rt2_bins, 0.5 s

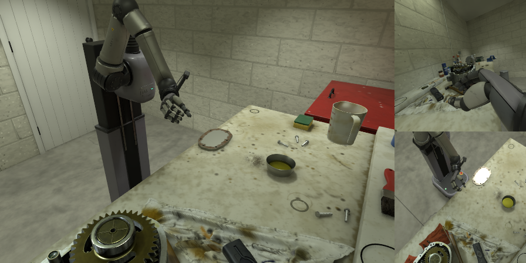R 516 -225 207, 92 -12 -36, -3 -96 26, 24, tips 12 21 105, 18 57 105, 3 58 105, -10 58 102. Camera 957 -776 526, -51 72 -47, 81 58 0

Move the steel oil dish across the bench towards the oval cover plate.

0 161 159 103 148 146 193 178 128 128 128 128 128 128 128 128 128 128 128 128
